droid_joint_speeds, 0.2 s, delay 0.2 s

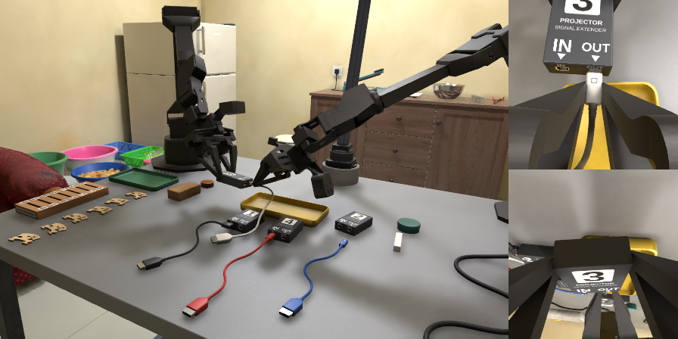R joints 40 -7 139 52 24 -90, 285 -194 850, 19 57 -80, -98 10 -16, 44. L joints 64 35 82 42 25 113, 283 -112 839, 4 -71 -70, -98 9 -15, 10. Camera 1028 235 1122, -86 -42 -29, -44 90 1

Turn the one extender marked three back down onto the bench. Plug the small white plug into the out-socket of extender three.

[0.00, 0.00, 0.00, 0.03, -0.01, -0.03, 0.40, 0.00, 0.00, 0.00, -0.02, -0.01, 0.02, 0.92]
